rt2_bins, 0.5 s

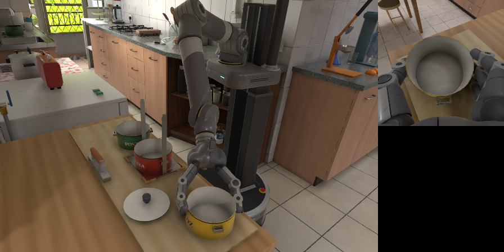R 562 653 55, 34 77 -54, 91 -40 0, 123, tips 0 -76 177, 30 68 179, 0 70 178, -30 69 178. Camera 861 1076 559, -42 -78 -46, -89 45 4

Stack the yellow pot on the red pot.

0 130 115 179 128 128 135 77 128 141 125 128 120 127 128 120 127 128 120 127
